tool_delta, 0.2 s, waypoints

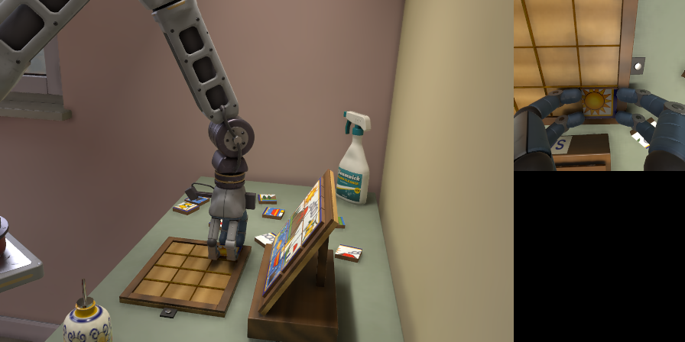R -43 454 851, 0 100 0, 17 0 99, 45, tips 18 -30 131, 18 31 131, -18 31 131, -18 -29 131. Base. Camera 1242, 1 31 95, 100 -4 0

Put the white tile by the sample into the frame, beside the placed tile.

R498502489500500501502t500499500i500501500m500501500r500497500 B500500500
